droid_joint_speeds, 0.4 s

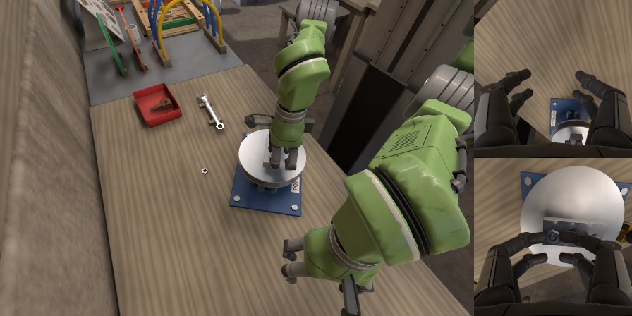R joints -43 -13 47 72 130 135 -65, 369 66 937, 0 0 -100, -54 -84 0, 15, tips 18 -15 130, 18 16 130, -18 17 130, -18 -17 130. L joints 17 -11 55 66 125 141 -110, 473 317 975, 0 0 -100, 78 -62 0, 69, tips 18 42 146, 18 -43 147, -18 -43 146, -18 43 146. Torso joints 835. Base. Camera 635 324 1416, -29 -52 -80, -87 49 0

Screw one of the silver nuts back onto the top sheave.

[0.00, 0.00, -0.01, 0.01, 0.01, -0.01, -0.04, 0.85, 0.000, -0.010, 0.000, 0.000, 0.006, 0.000, 0.000, -0.014, 0.000, 0.000, 0.014, 0.000, 0.00, 0.00, 0.00, 0.00, 0.00, 0.00, 0.00, 0.45, 0.000, 0.000, 0.000, 0.000, 0.000, 0.000, 0.000, 0.000, 0.000, 0.000, 0.000, 0.000, 0.000, 0.000, 0.000, 0.000]
